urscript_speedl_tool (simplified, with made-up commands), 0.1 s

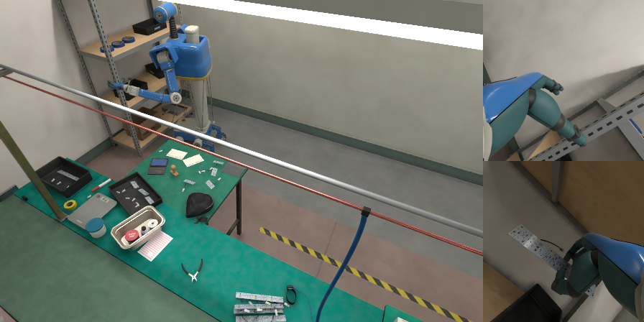R -889 1162 2988, -61 74 30, -66 -68 32, 13, tips 17 28 106, 17 66 107, 6 45 63. L -1021 1056 2155, -43 -10 90, 90 -5 42, 96, tips 15 12 123, 21 -106 124, 4 -106 125. Base. Camera 2045, 0 67 74, 100 0 0

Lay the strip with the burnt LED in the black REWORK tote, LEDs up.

right: speedl(in_tool([-0.002, -0.025, 0.027, 0.00, 0.00, 0.00]), a=5)
right: rq_move(255)
right: set_thumb([0.000, 0.000, 0.000])
right: set_index([0.000, 0.000, 0.000])
right: set_middle([0.000, 0.000, 0.000])
left: speedl(in_tool([-0.036, 0.000, -0.002, 0.00, 0.00, 0.00]), a=5)
left: rq_move(0)
left: set_thumb([0.000, 0.000, 0.000])
left: set_index([0.000, 0.000, 0.000])
left: set_middle([0.000, 0.000, 0.000])
set_base([0.000, 0.000, 0.00])
